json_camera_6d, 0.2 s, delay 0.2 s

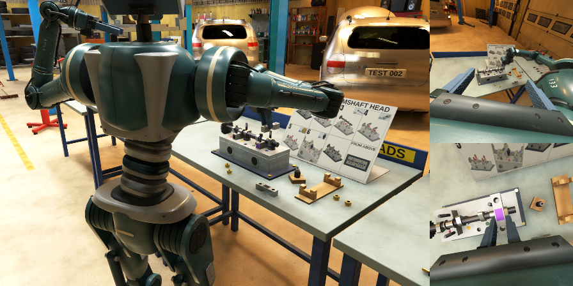R 201 -70 1239, 27 81 51, 61 26 -75, 20. L -329 -380 1094, 94 23 26, 17 34 -92, 110. Base. Camera 554, -1 -94 -35
{"right": {"position": [0.201, -0.070, 1.239], "rotation": [0.744, -0.517, 0.423, 0.609, 0.265, -0.747], "gripper": 0.020}, "left": {"position": [-0.329, -0.380, 1.094], "rotation": [0.301, -0.911, -0.282, 0.170, 0.342, -0.924], "gripper": 0.110}, "base": [0.000, 0.000, 0.000]}

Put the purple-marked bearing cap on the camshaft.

{"right": {"position": [0.186, -0.074, 1.257], "rotation": [0.737, -0.526, 0.424, 0.617, 0.267, -0.741], "gripper": 0.009}, "left": {"position": [-0.329, -0.380, 1.094], "rotation": [0.301, -0.911, -0.282, 0.169, 0.342, -0.924], "gripper": 0.110}, "base": [0.000, 0.000, 0.000]}
